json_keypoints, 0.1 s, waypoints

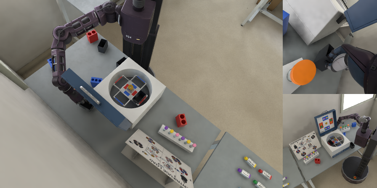R 558 -220 830, 9 -2 -100, 24 97 0, 4, tips 12 32 104, 20 49 106, 6 50 106, -8 34 48, -18 34 44. Base. Camera 860 171 1932, -39 -2 -92, -27 96 10
{"arm": {"points": [547.5, -218.0, 949.8, 555.2, -232.2, 830.3, 561.1, -208.6, 830.4], "thumb": [11.7, 32.2, 104.0], "index": [20.5, 48.6, 105.6], "middle": [5.5, 49.8, 105.7], "ring": [-8.1, 34.0, 48.2], "little": [-17.9, 33.7, 44.0]}, "base": [0.0, 0.0, 0.000]}

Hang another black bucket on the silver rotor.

{"arm": {"points": [548.0, -217.9, 960.1, 555.3, -230.3, 840.5, 560.3, -211.0, 840.5], "thumb": [15.5, 55.8, 92.4], "index": [17.6, 35.6, 100.3], "middle": [4.5, 35.7, 98.7], "ring": [-8.1, 34.3, 47.7], "little": [-17.7, 33.9, 43.8]}, "base": [-0.1, -0.5, -0.001]}
